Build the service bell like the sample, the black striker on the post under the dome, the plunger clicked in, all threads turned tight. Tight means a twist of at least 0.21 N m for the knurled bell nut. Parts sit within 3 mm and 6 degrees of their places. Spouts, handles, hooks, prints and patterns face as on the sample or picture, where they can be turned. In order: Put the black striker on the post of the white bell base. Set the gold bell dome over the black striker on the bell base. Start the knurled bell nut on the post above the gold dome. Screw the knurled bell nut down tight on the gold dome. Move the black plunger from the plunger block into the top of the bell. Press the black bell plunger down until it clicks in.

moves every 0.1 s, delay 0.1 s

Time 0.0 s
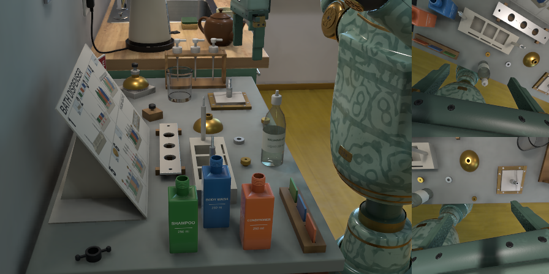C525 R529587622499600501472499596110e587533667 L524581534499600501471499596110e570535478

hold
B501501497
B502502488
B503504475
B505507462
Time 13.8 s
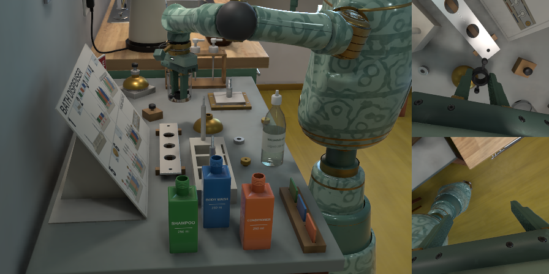C525 R586600739500600501524499597110e658546744 L484634602500600500432500574029e518566539

L527500539500482500500
L527499540501482500500
L527500540501481500500
L527500540501481500500
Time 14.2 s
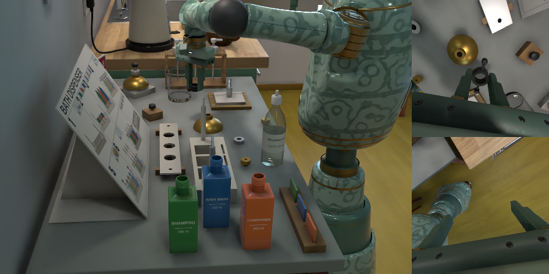C525 R586600739500600501524499597110e658546744 L495634619500600500415500553029e515566549

L527499540500482500500
L527499540500482500500
L527500539501481500500
L527500540501481500500
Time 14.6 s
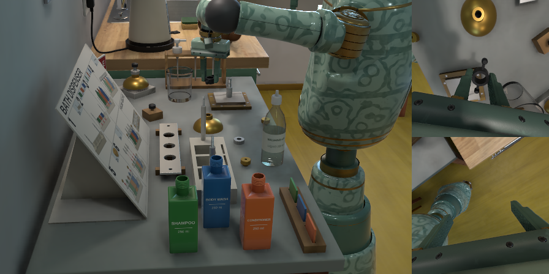C525 R586600739500600501524499597110e658546744 L507634636500600500404500528029e512568563

L527500539501482500500
L526500537501483500500
L523500534500484500500
L517499525500488500500
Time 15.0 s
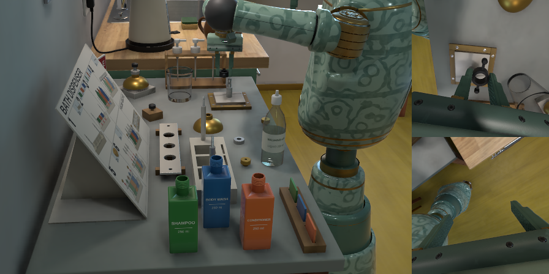C525 R586600739500600501524499597110e658546744 L518634652500600500400500502029e512570579

L511499516501492500500
L505500507
hold
L500499500500500500500
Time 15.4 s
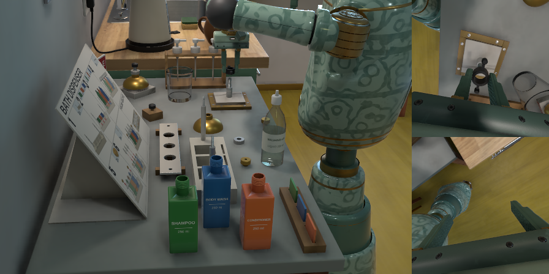C525 R586600739500600501524499597110e658546744 L522634658500600501400500492029e514571587

L500499500
L500500500
L500505500
L500510501
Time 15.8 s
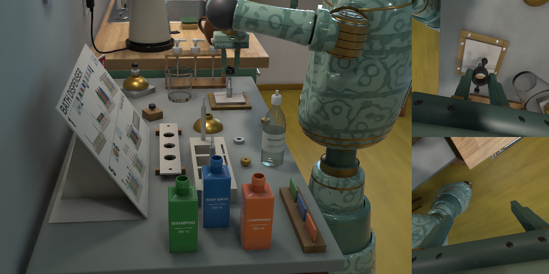C525 R586600739500600501524499597110e658546744 L522635658500600501400500492029e514571587

L500515501
L501518500
L501517499
L500512500
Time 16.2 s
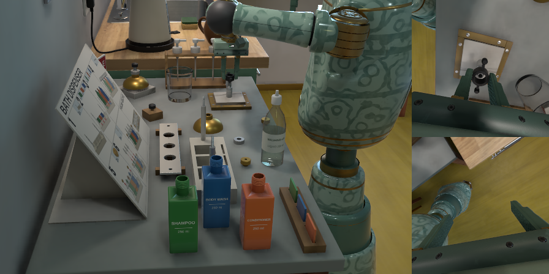C525 R586600739500600501524499597110e658546744 L522641659500600500400500492029e513575588

L500506500
hold
hold
L500500499499500500500
hold
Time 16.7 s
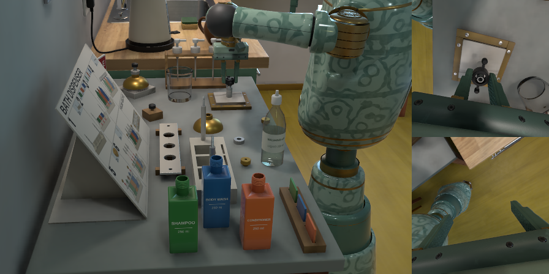C525 R586600739500600501524499597110e658546744 L522644659500600500400500492029e513577588

hold
L501503500
L501507500501500500500
L500508500
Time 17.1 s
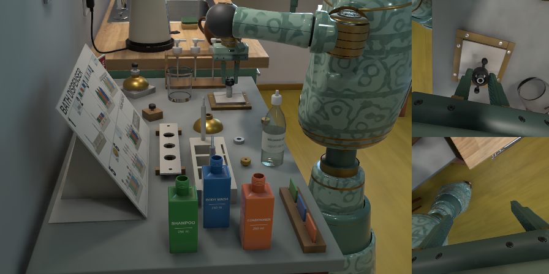C525 R586600739500600501524499597110e658546744 L522645659500600500400500492029e513577589

L500508500
L500511500
L500514500
L501515500
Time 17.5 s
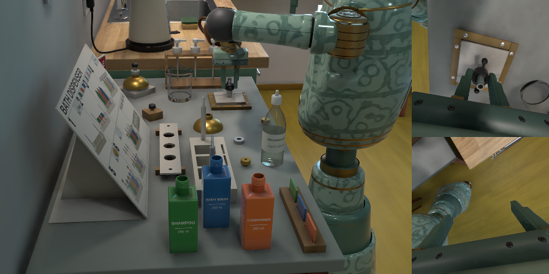C525 R586600739500600501524499597110e658546744 L522649659500600500400500492029e513580589

L501515500
L500511499
L500508499
L501504500
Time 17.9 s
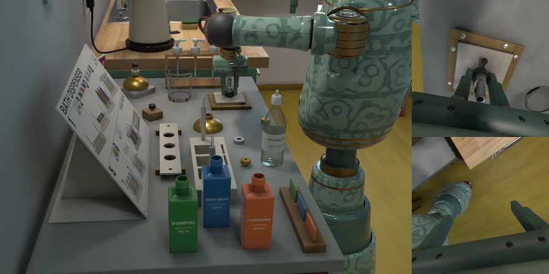C525 R586600739500600501524499597110e658546744 L522655659500600500400500492029e513583589

hold
hold
hold
L500501500500500500520
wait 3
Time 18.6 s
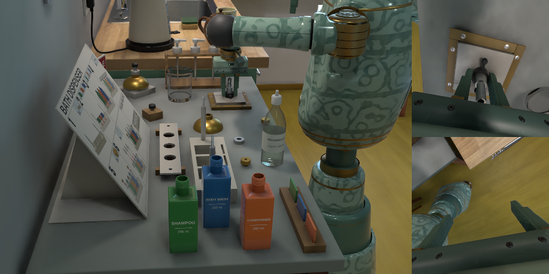C525 R586600739500600501524499597110e658546744 L522656659500600500400500492029e514584589

hold
hold
L500495499
L500489499
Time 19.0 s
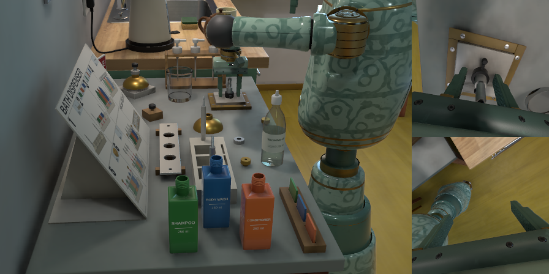C525 R586600739500600501524499597110e658546744 L522656659500600500400500492049e514584590

L500477500
L500464500
L498460493
L493465480
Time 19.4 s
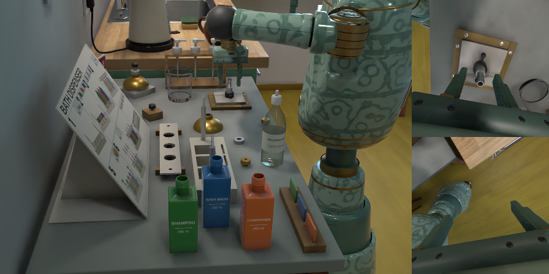C525 R586600739500600501524499597110e658546744 L522644659500600501400500492049e513578589

L489478466500499500500
L485493456
L483503451499499500500
L483506449499499500500
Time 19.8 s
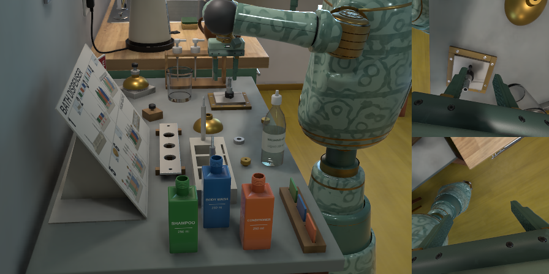C525 R586600739500600501524499597110e658546744 L517637644499600501400500491049e512571575

L483507449e504504449
L483508449500499500500e507506451
L483508450499498500500
L484507453
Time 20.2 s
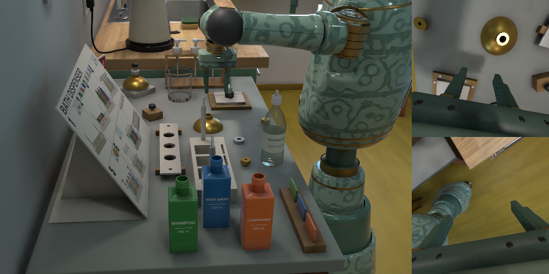C525 R586600739500600501524499597110e658546744 L509641622499600501401499489049e513572553

L487504463
L492503474
L495501485
L498501494
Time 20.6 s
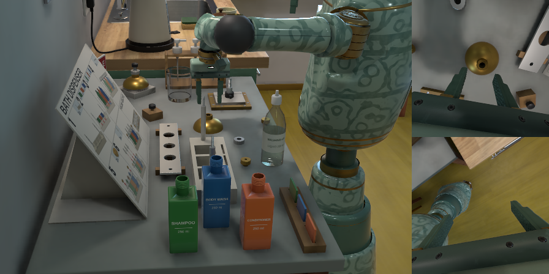C525 R586600739500600501524499597110e658546744 L504642608499600500401499488049e517573539

hold
hold
hold
L500506500
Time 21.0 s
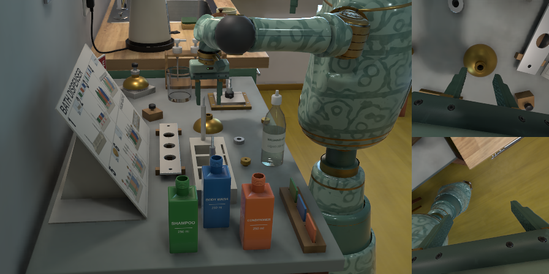C525 R586600739500600501524499597110e658546744 L504643607499600500401499488049e518573538

L500513500
L500520500
L500523500501499499500
L501520500
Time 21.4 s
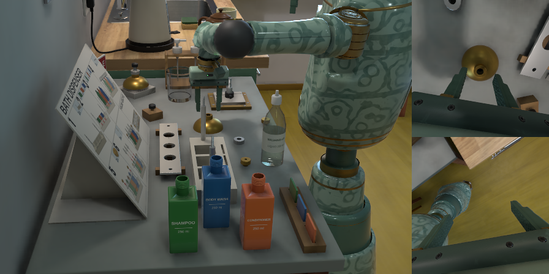C525 R586600739500600501524499597110e658546744 L504649607500600500401500488049e517576538

L501512500500500500500
L500505500
hold
hold
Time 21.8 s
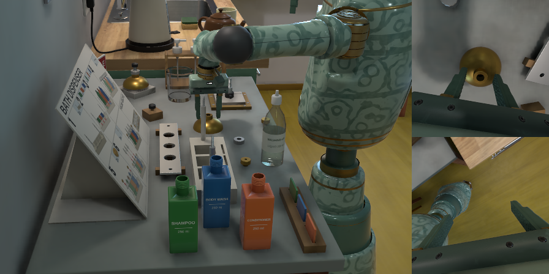C525 R586600739500600501524499597110e658546744 L504654607500600500401500488049e517579539

L501500499500500500460
L501500500500500500460
L500499500500500500460
L500499500500500500475
hold
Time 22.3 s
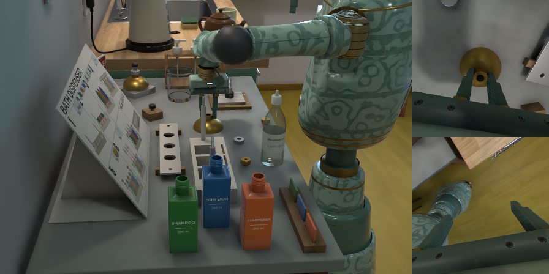C525 R586600739500600501524499597110e658546744 L504654607500600500401500488026e517579539

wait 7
L501491501
L502483505500499500500
L506476518500498500500
L511471532500497500500
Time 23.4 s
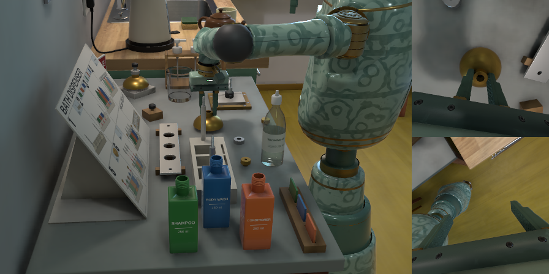C525 R586600739500600501524499597110e658546744 L504651608500600500401500487026e517578539

L514470541500496500500
L516472546500496500500
L517474547500496500500
L517474548500495500500
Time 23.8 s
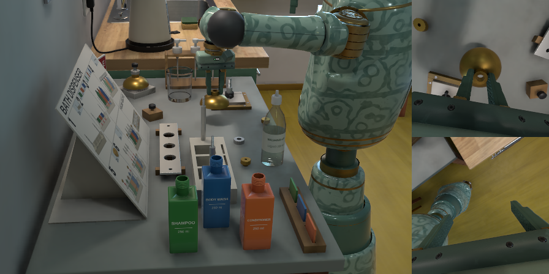C525 R586600739500600501524499597110e658546744 L510639624500600500402500482026e513572553

L517474548501495500500
L517476548501496500500
L517481548501496500500
L516488544500496500500
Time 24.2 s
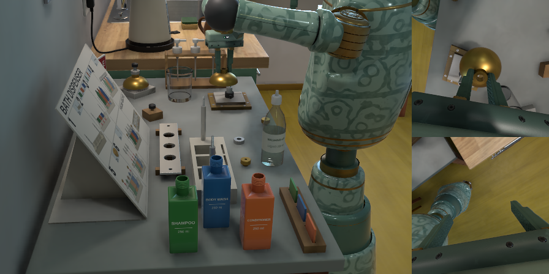C525 R586600739500600501524499597110e658546744 L517628645500600500403500475026e512567573

L511497532500497501500
L506506517501498501500
L502507505501499500500
L500502500
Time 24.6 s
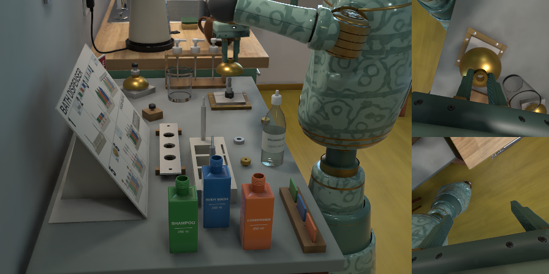C525 R586600739500600501524499597110e658546744 L522626659500600500404500471026e514566587

hold
hold
L500506500
L500513499
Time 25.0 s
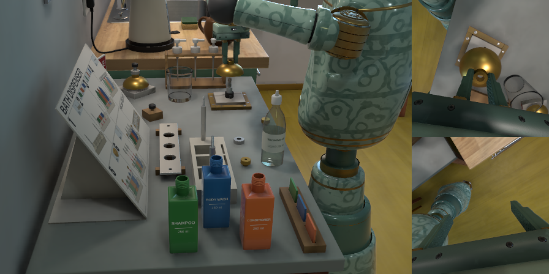C525 R586600739500600501524499597110e658546744 L522627659500600500404500471026e514567587

L500521499
L500524500
L501520500
L501513500
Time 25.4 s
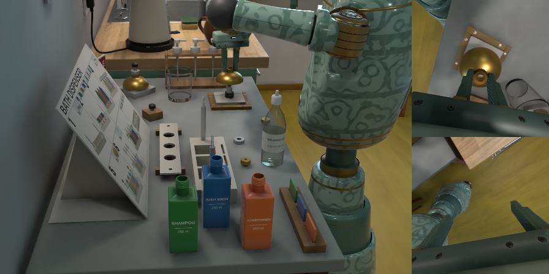C525 R586600739500600501524499597110e658546744 L522635659500600500404500471026e514572588

L501510500
L500512499
L500514499
L500515500
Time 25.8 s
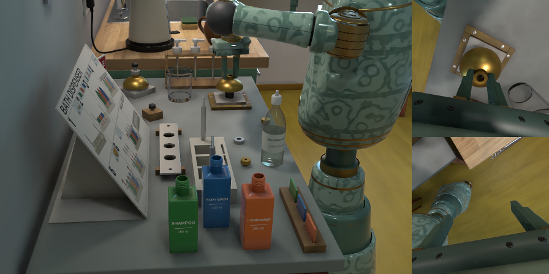C525 R586600739500600501524499597110e658546744 L522641659500600500404500471026e513575588

L501512500
L501509500
L500505499
hold
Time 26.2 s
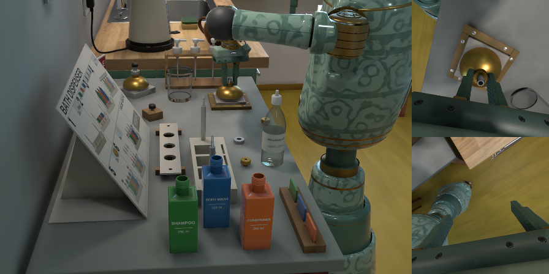C525 R586600739500600501524499597110e658546744 L522647659500600500404500471026e513579589

hold
hold
L500501500500500500524
hold
hold
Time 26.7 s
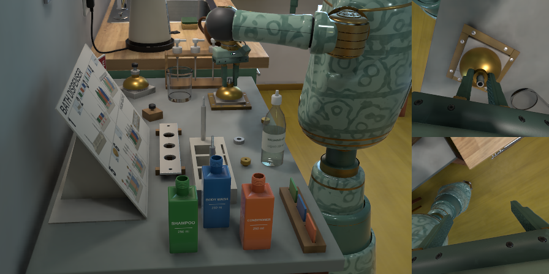C525 R586600739500600501524499597110e658546744 L522647659500600500404500471026e513579589

hold
L501495500
L501489500
L500481496500498500500
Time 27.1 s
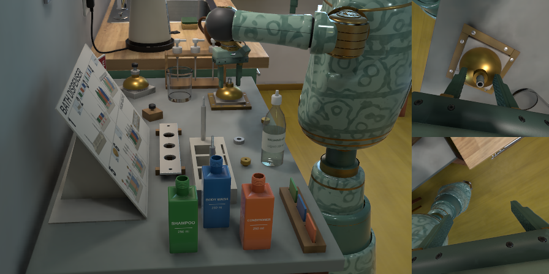C525 R586600739500600501524499597110e658546744 L522647659500600500404500471050e513579589

L500474488500495500500
L501477476500490500500
L503490463500485500500
L503502455500483500500
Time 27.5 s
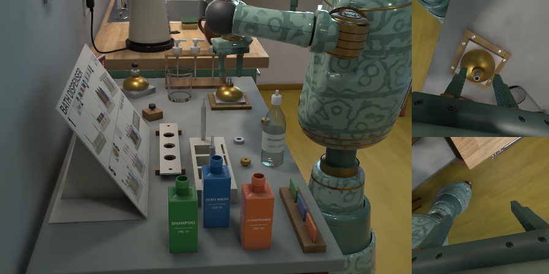C525 R586600739500600501524499597110e658546744 L522638654500600501407500463050e512573583

L503508452499482500500
L503509452499482500500
L503509452500482500500
L503510451500481499500e508512452
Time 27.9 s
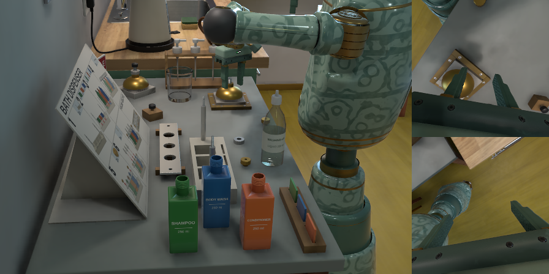C525 R586600739500600501524499597110e658546744 L523640634499600501420500441050e511575564

L503510451499481499500e511512452
L503509452499482500500
L503509452499482500500
L503509453499482500500
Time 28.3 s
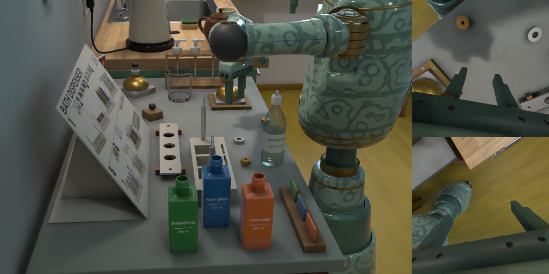C525 R586600739500600501524499597110e658546744 L524644614499600501439500421050e516580543

L503509453499482500500
L503509453500482500500
L503508456500483499500
L502506464499486500500
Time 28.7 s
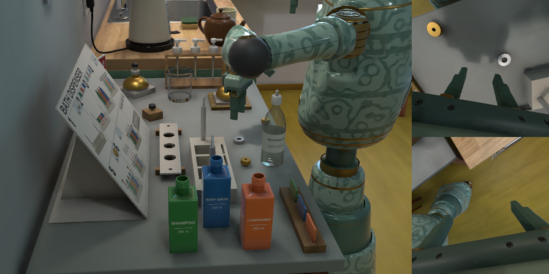C525 R586600739500600501524499597110e658546744 L525648593499600501462500407050e527582522

L501504476499491500500
L500503487499495500500
hold
L501500499
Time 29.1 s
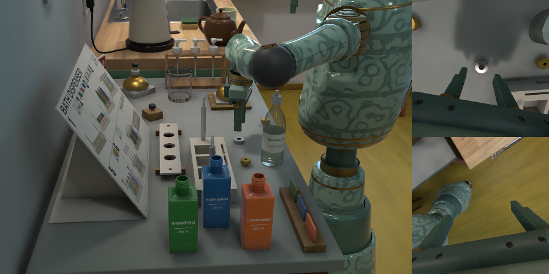C525 R586600739500600501524499597110e658546744 L526650582500600500477500403050e536583512

L501499500500500500500
hold
L500503500
L500510500
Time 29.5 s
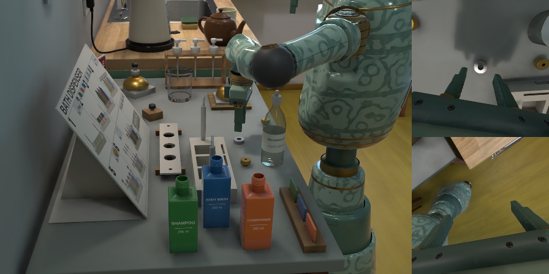C525 R586600739500600501524499597110e658546744 L526650582500600500477500403050e536583511

L500517499
L500522499
L500522500
L500516500
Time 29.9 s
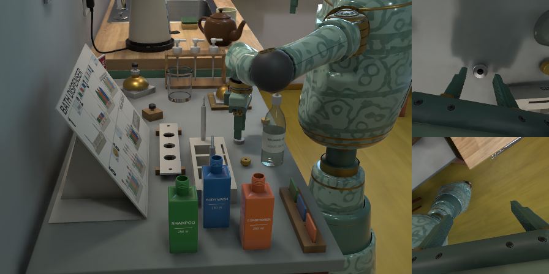C525 R586600739500600501524499597110e658546744 L526657582500600500477500403050e536586512

L500508500
L500503500
hold
hold
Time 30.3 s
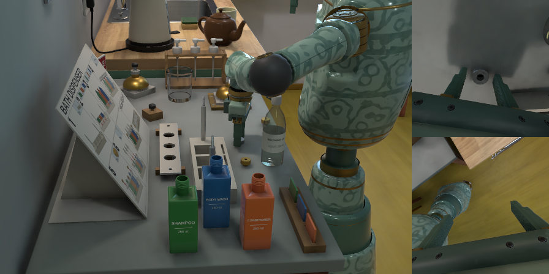C525 R586600739500600501524499597110e658546744 L526661582500600500477500403050e536588513

L500499500500500500460
L500499500500500500460
L500499500500500500462
hold
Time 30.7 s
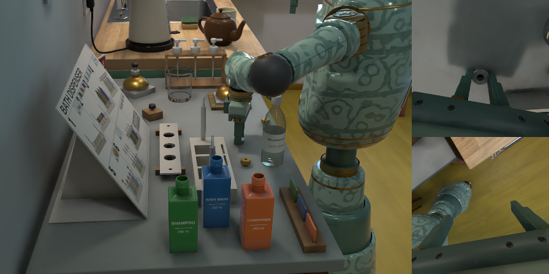C525 R586600739500600501524499597110e658546744 L525661582500600500477500403029e536588513

hold
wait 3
L501494500500499500500
L500488503500497500500
L499482513500492500500
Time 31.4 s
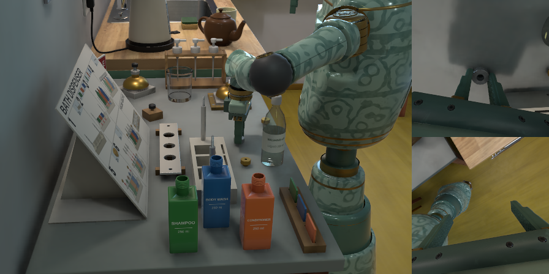C525 R586600739500600501524499597110e658546744 L526660582500600500479500402029e536588512

L499480524500488500500
L499480533500484500500e474495528
L498482538500482500500
L498484540500482500500
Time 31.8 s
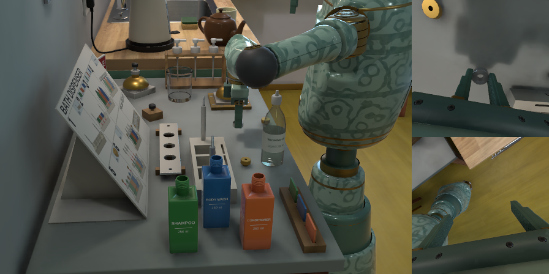C525 R586600739500600501524499597110e658546744 L525652593499600500498500400029e529586520

L498485540500483500500
L498486541500483500500
L498485541501482500500
L498485541501482500500
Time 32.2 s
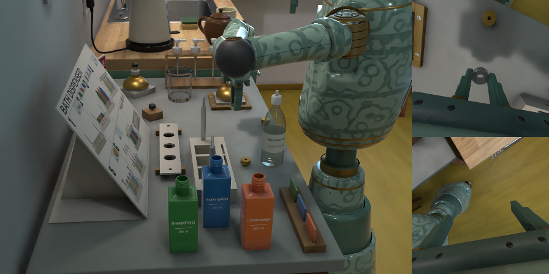C525 R586600739500600501524499597110e658546744 L524645610500600500524500403029e518586537

L498485540500482500500
L498486539500482500500
L498485540501482500500
L498485540501483501500
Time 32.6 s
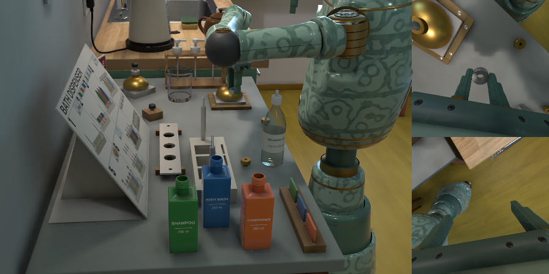C525 R586600739500600501524499597110e658546744 L524639627500600500549500413029e512586555

L498485540500483501500
L498485540500482500500
L498485540501482500500
L498486538501483501500
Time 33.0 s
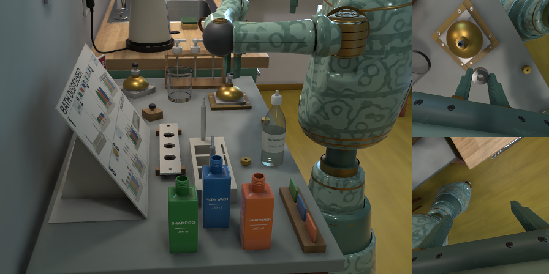C525 R586600739500600501524499597110e658546744 L523632645500600500571499429029e511584572

L498488533500485501500
L499491525500489500500
L500494515501494500500
L500497507501497500500
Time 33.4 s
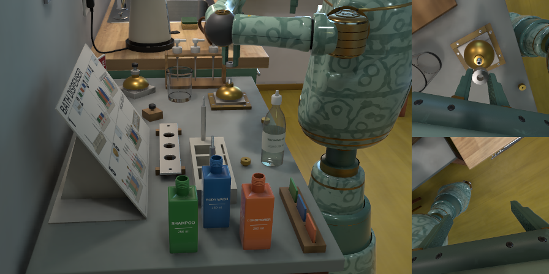C525 R586600739500600501524499597110e658546744 L522628658500600500583499444029e513581586

hold
hold
hold
L500504499
L500510499
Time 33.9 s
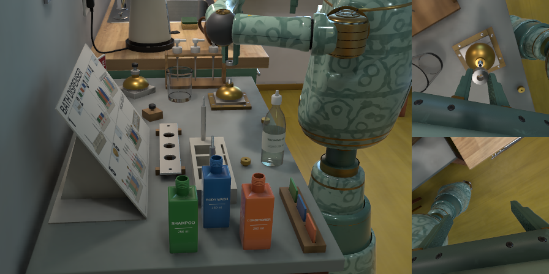C525 R586600739500600501524499597110e658546744 L522628659500600500584500445029e513581588

L500518499500500501500
L500523499
L500521500
L500515500
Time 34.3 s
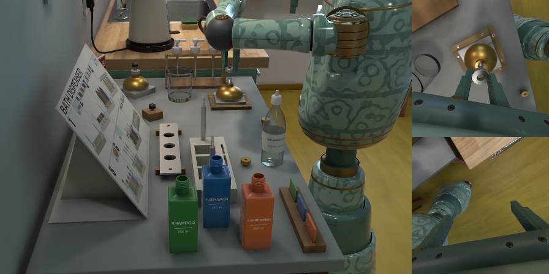C525 R586600739500600501524499597110e658546744 L522635659499600500584501445029e513586588

L501509500
L501508499
L500507499
L500506500
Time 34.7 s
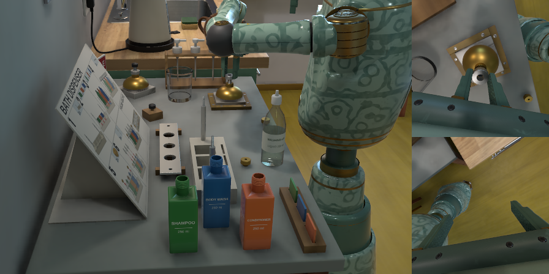C525 R586600739500600501524499597110e658546744 L522640659499600500584501445029e513589587

L500504500
hold
hold
hold
L500500500500521500500
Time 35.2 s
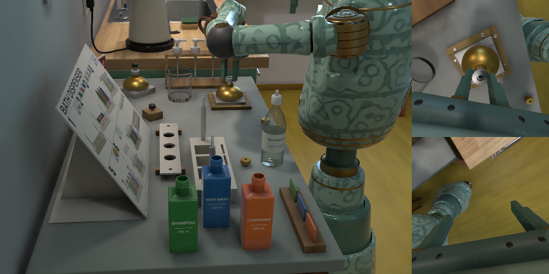C525 R586600739500600501524499597110e658546744 L522642659500600500584500445029e514590587

L500500500500543500500
L500501500500552500500
L500501499500552500500
L500501499500552500500
